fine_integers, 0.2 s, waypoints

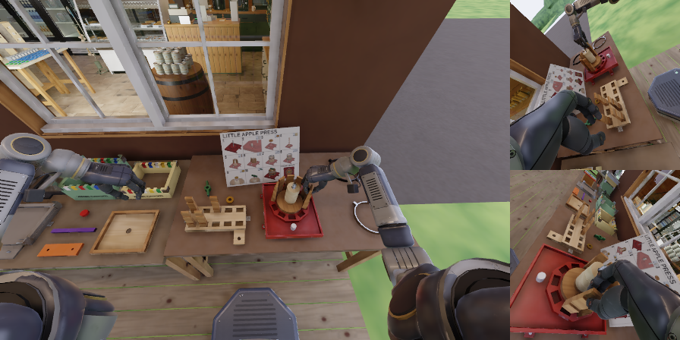R 497 -239 213, 0 2 -100, 30 95 2, 5, tips 15 36 124, 23 57 125, 5 55 125, -10 43 55, -22 42 51. L 412 387 332, 0 1 -100, -26 97 1, 21, tips 15 -28 124, 24 -65 125, 6 -65 125, -10 -41 66, -21 -39 59. Base. Camera 111 -1 800, 65 -2 -76, -2 -100 0
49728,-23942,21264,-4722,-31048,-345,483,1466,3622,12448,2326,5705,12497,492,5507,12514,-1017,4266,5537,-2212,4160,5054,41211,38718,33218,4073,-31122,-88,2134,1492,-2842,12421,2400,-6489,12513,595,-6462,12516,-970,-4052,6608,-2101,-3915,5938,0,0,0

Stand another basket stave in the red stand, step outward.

49645,-24103,21116,-4326,-31193,-217,0,1424,5328,11848,2245,4901,12240,497,4444,11957,-1041,4250,5544,-2155,4157,5101,41210,38711,33222,4073,-31122,-80,2169,1501,-2822,12435,2410,-6579,12536,595,-6462,12517,-973,-4027,6544,-2060,-3900,5978,-1,0,2
